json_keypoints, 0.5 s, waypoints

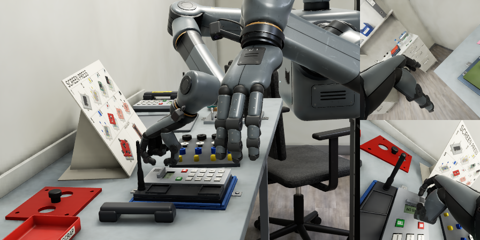R 448 102 57, 1 -4 -100, 87 -50 3, 9, tips 17 29 107, 26 64 109, 6 44 75, -13 40 67. L 283 597 248, -2 2 -100, -39 -92 -1, 96, tips 17 13 122, 29 -106 123, 6 -107 125, -18 -107 121. Base. Camera 337 1359 460, 4 -97 -23, -100 -3 -6
{"right": {"points": [446.1, 106.7, 177.2, 435.2, 109.5, 56.9, 460.1, 95.2, 57.7], "thumb": [17.1, 28.8, 107.1], "index": [25.5, 64.2, 109.0], "middle": [5.6, 43.8, 74.5], "ring": [-13.1, 40.3, 66.8]}, "left": {"points": [284.6, 594.8, 367.6, 260.0, 544.1, 246.9, 305.6, 650.8, 248.5], "thumb": [16.9, 12.6, 122.0], "index": [29.1, -106.0, 123.5], "middle": [5.6, -106.9, 124.6], "ring": [-18.0, -107.0, 121.0]}, "base": [0.0, 0.0, 0.000]}

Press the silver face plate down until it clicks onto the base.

{"right": {"points": [397.3, 115.0, 199.1, 385.4, 120.7, 79.0, 409.9, 106.6, 79.2], "thumb": [17.0, 29.0, 107.1], "index": [25.7, 63.8, 109.0], "middle": [5.6, 43.9, 74.2], "ring": [-13.1, 40.6, 66.2]}, "left": {"points": [284.6, 594.6, 368.2, 259.9, 544.0, 247.4, 305.6, 650.6, 249.1], "thumb": [16.8, 12.6, 122.0]}, "base": [0.0, 0.0, -0.001]}
